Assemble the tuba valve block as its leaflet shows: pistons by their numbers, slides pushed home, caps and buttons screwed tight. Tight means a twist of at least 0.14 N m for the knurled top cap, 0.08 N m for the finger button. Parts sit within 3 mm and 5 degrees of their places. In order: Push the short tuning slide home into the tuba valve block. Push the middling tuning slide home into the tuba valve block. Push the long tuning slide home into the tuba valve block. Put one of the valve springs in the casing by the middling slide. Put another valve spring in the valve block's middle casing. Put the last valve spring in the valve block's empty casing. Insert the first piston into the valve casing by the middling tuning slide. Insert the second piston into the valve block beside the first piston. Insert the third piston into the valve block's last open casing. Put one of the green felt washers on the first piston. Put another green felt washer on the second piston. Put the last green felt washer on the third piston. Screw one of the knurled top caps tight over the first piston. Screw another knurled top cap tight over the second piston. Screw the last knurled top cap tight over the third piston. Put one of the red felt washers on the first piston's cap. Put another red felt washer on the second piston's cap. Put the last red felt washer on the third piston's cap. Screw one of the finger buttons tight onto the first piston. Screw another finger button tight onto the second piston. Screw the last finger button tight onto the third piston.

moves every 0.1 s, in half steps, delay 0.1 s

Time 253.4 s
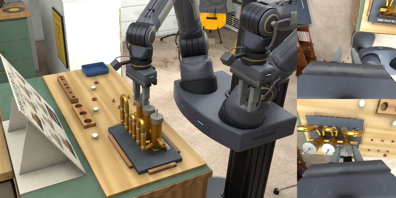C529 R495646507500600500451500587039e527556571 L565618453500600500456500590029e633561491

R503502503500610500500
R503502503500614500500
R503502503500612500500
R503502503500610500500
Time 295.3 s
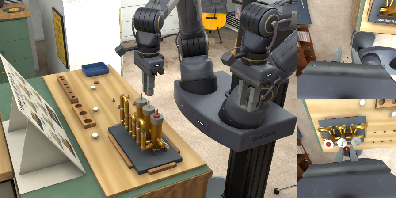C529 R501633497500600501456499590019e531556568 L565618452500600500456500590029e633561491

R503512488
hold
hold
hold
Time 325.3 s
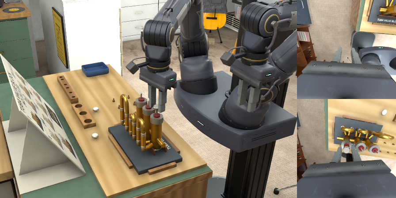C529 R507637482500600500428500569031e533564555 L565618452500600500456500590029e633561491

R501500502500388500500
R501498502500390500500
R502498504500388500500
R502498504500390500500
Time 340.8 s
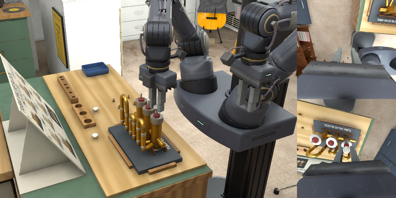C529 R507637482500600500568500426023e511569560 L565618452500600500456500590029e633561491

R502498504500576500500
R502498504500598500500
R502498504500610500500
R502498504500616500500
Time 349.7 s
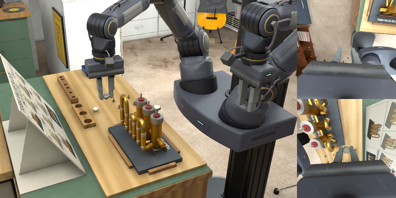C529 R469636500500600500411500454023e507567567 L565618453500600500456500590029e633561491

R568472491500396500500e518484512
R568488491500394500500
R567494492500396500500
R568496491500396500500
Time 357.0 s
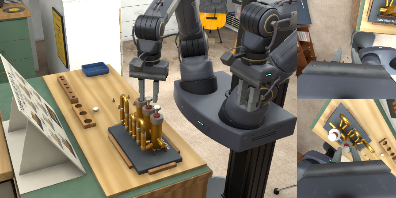C529 R501637494500600500401500513031e528559565 L565618453500600500456500590029e633561491

R502498504500390500500
R502498504500392500500
R500500504500390500500
R499500503500390500500
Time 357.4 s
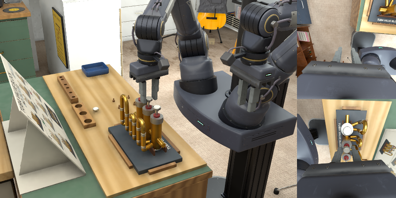C529 R501637494500600501421500438031e521559568 L565618453500600500456500590029e633561491

R501498502500388500500e477504508
R501498502500390500500
R502498504500390500500
R502500504500394500500
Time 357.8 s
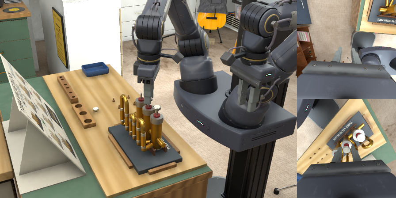C529 R501637494500600501490500400031e516561569 L565618453500600500456500590029e633561491

R501500502499404498500
R501500502499420498500
R501498502498444501500
R502498504498464501486
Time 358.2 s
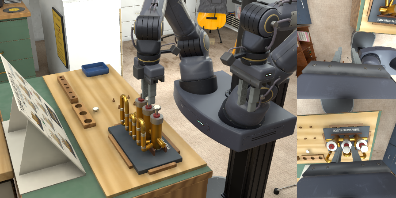C529 R501637494500600500552500415031e510563570 L565618453500600500456500590029e633561491

R502498504500484500500
hold
R501498502500500500500
hold
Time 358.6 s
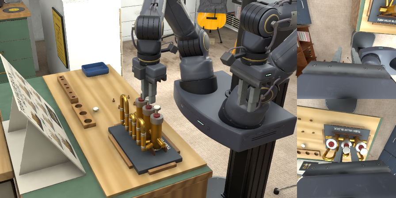C529 R501637494500600500561500421023e509563571 L565618452500600500456500590029e633561491

hold
R502498504500506500500
R502498504500540500500
R502498504498576501500
R502498504498598501500
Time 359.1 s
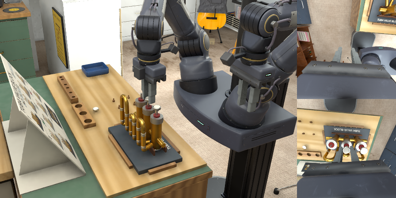C529 R501637494500600500553500415023e510563570 L565618452500600500456500590029e633560491

R501498502500606500500e533490490
R501498502500612500500
R501498502500612500500
R502498504500612500500
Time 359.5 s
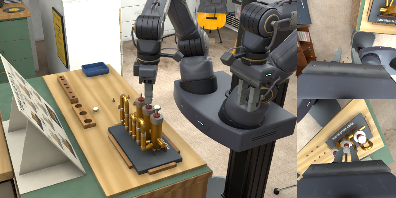C529 R501637494500600500480500402023e516561569 L565618452500600500456500590029e633561491

R501498502500612500500
R501498502500614500500
R501498502500610500500
R502498504500614500500
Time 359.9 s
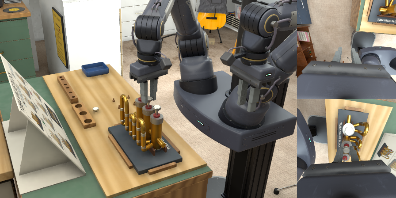C529 R501637494500600500415500447023e521559568 L565618453500600500456500590029e633561491

R502498504500614500500
R502498504500612500500e536498486
R502498504500610500500
R502498504500614500500
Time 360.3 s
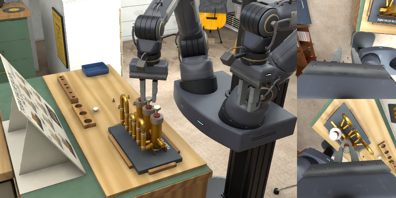C529 R501637494500600500403500525023e528558565 L565618453500600500456500590029e633561491

R499498503500614500500
R499498503500612500500
R502498504500612500500
R502498504500612500500
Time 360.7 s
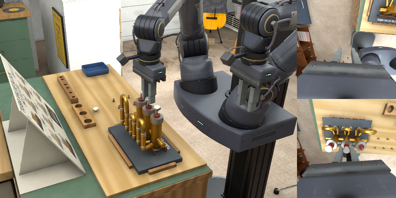C529 R501637494500600500452500588023e534559563 L565618453500600500456500590029e633561491

R502498504500610500500e537506479
R502498504500610500500
R502498504500610500500
R501498502500604500500
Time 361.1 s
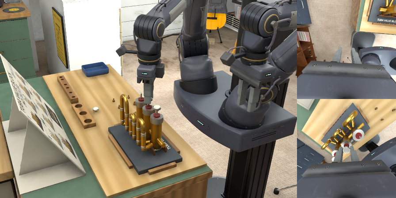C529 R501637494500600500531500595023e541560559 L565618452500600500456500590029e633561491

R501498502500594500500
R501498502500558500500
R502498504500524500500
hold
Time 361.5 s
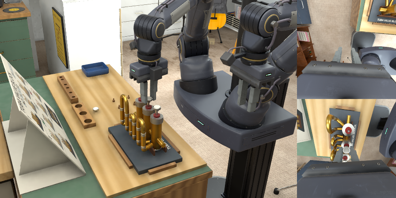C529 R501637494500600500581500558023e546561556 L565618453500600500456500590029e633561491

hold
R501498502500500500510
R501498502500500500508
hold
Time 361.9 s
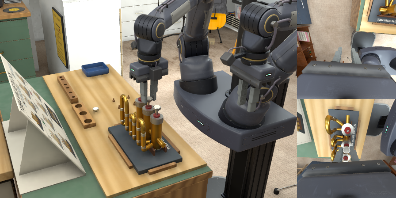C529 R501637494500600500582500557023e546561556 L565618453500600500456500590029e633561491

hold
R500498504500496500500
R500498504500464500500
R502498504500424500500
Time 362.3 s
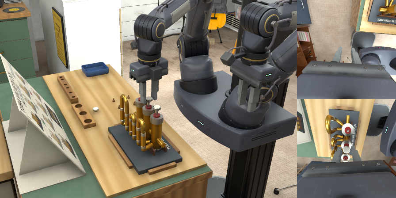C529 R501637494500600500580500560031e546561556 L565618453500600500456500590029e633561491

R501498502500400500500
R501498502500392500500
R501498502500390500500e473494514
R502500504500390500500
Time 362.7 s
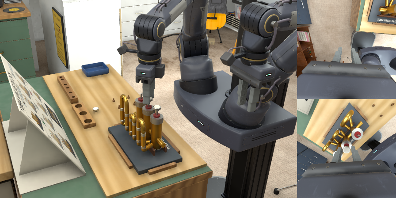C529 R501637494500600500521500598031e540560559 L565618453500600500456500590029e633561491

R502500504500390500500
R500498504500388500500
R501498502500388500500
R501498502500388500500
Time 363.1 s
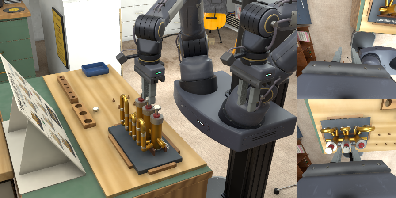C529 R501637494500600500444500583031e534558563 L565618453500600500456500590029e633561491

R501498502500390500500
R502498504500388500500e475502509
R502498504500390500500
R502498504500390500500
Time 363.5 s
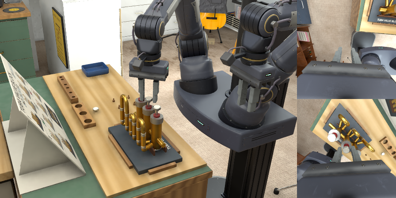C529 R501637494500600500401500517031e528558565 L565618453500600500456500590029e633561491

R499498503500392500500
R499500503500390500500
R501500502500390500500
R502498504500390500500
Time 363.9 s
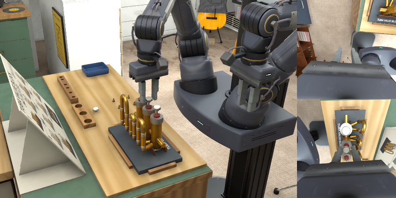C529 R501637494500600500419500441031e522559568 L565618453500600500456500590029e633561491

R502498504500392500500
R502498504500390500500e478506505
R501500502500392500500
R501500502500392500500
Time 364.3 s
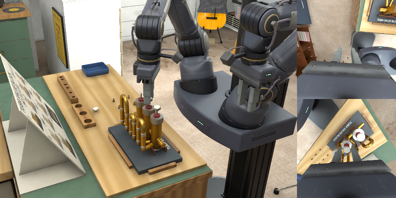C529 R501637494500600500486500401031e516561569 L565618453500600500456500590029e633561491

R501500502500400500500
R502498504498414501500
R502498504498438501500
R502498504500462500486
